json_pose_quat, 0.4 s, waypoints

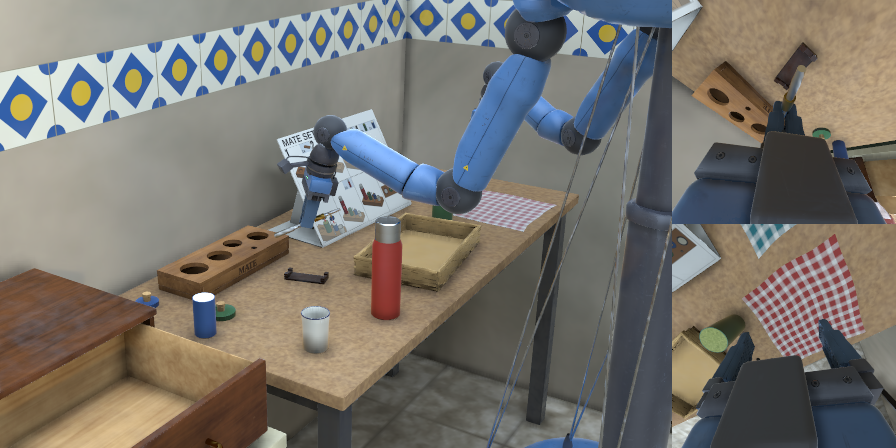R 603 -260 179, 17 -1 -99, -5 -100 0, 94. L 536 414 148, 20 15 -97, -87 49 -11, 7. Base. Camera -965 1555 866, 72 -59 -36, -63 -77 0
{"right": {"position": [0.603, -0.260, 0.179], "rotation": [0.003, 0.996, -0.026, 0.085], "gripper": 0.094}, "left": {"position": [0.536, 0.414, 0.148], "rotation": [0.126, -0.506, 0.853, 0.013], "gripper": 0.007}, "base": [0.000, 0.000, 0.000]}

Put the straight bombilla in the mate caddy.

{"left": {"position": [0.562, 0.429, 0.158], "rotation": [0.056, -0.653, 0.748, -0.103], "gripper": 0.000}}
